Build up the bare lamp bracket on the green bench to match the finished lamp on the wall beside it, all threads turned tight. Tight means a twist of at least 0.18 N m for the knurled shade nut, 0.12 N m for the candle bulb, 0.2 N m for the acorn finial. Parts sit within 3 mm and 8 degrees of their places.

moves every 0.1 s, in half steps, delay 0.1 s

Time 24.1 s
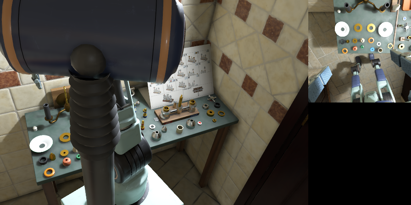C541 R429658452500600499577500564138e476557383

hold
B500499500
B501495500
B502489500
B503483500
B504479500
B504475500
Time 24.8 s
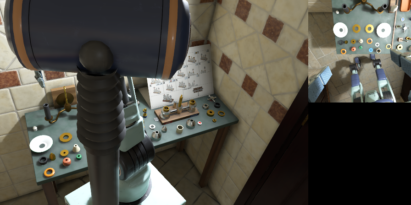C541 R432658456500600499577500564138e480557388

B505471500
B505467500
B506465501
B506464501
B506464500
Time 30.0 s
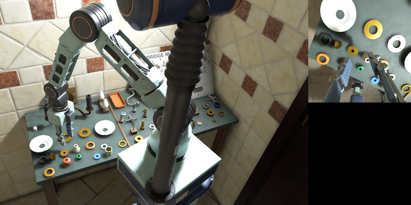C541 R425738447501600500534500594044e462591432

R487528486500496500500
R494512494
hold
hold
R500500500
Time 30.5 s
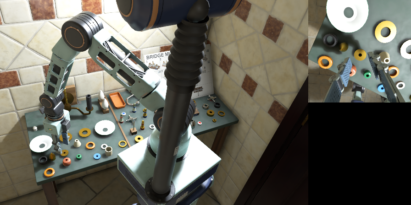C541 R423743445501600500532500595044e460595431

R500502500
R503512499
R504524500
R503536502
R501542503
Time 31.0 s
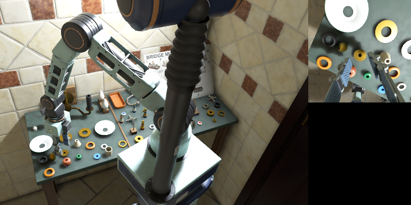C541 R423747445501600500532500595044e458598432

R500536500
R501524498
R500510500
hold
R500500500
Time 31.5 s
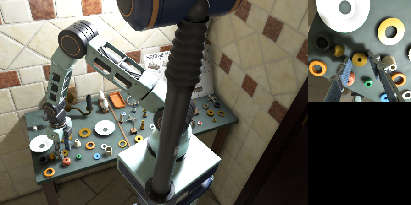C541 R423754445501600500532500595044e456603433

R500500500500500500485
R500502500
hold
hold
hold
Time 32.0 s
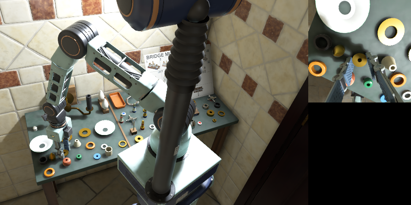C541 R423754445501600500532500595034e456603433

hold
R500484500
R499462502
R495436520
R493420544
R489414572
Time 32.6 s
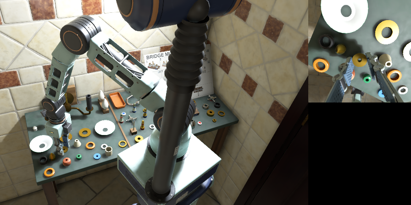C541 R423744448501600500532500595034e461594434

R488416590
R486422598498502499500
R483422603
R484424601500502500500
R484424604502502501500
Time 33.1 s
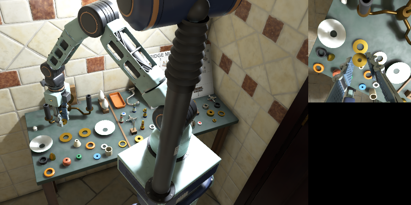C541 R418722473501600499532501595034e472588444

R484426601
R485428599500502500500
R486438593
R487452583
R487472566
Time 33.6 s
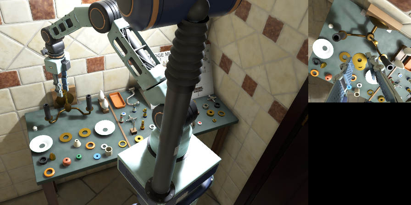C541 R414703499501600498534501594034e475592453

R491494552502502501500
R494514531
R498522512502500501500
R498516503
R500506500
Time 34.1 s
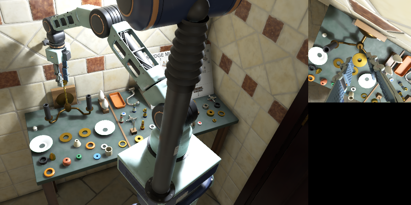C541 R413704508500600499534501594034e474598457

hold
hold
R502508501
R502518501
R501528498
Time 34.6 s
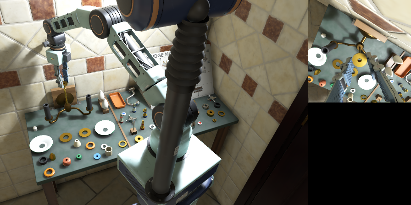C541 R413706508500600499534501594034e473599457

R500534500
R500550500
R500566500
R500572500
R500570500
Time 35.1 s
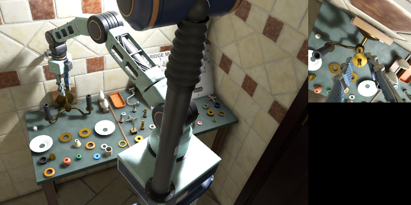C541 R413720508501600499534501594034e471606459

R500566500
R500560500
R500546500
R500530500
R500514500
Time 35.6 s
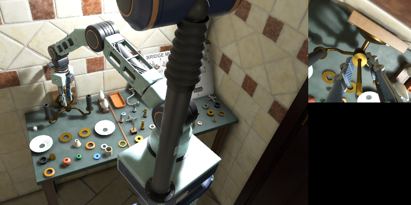C541 R413735508500600499534501594034e468615462

hold
hold
R500500500500500500510
R500500500500500500509
hold
hold
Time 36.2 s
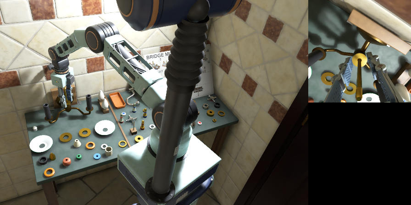C541 R413735508500600499534501594043e468615462

R500498500
R500484500
R500462500
R500434500
R501414498
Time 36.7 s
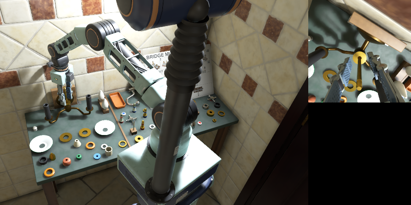C541 R413727508500600499534501594043e470610460

R501402498
R500402496
R504420481
R507442463
R513476436500498500500
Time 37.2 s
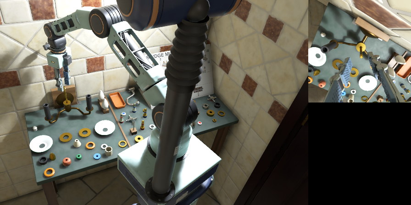C541 R414705504500600499534501594043e475595454

R518504416500496500500
R522530402499496497500
R522546393499496497500
R521552390498496499500
R524552389498496499500
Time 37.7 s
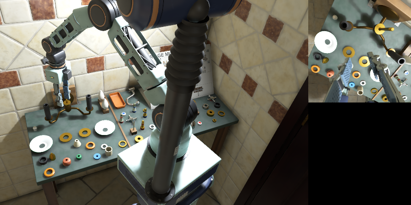C541 R420712478500600500531500595043e476584443

R524552389500494500500
R523552391500494500500
R524554389
R525556392498496499500
R522556402498496499500
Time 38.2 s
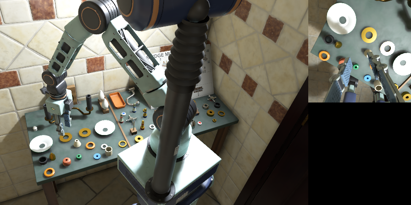C541 R426727448501600500527500596043e470582432

R519556414498496499500
R514556435
R510554455
R504542477
R503530490
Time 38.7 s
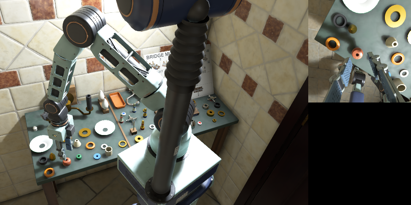C541 R430741433501600500525500597043e461589425

R501516498
hold
hold
hold
R496512500
R494524499
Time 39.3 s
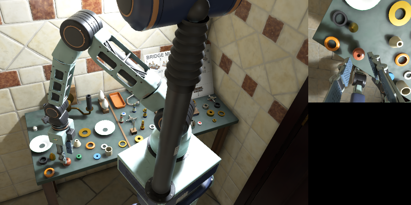C541 R430743432501600500525500597043e460592426

R497534498
R498538499
R498534499
R500524500501500503486
R502512501
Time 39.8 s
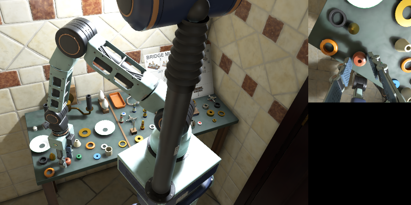C541 R429752432501600500525500597043e455599426

R502504501500500500500
hold
hold
hold
hold
R499484502
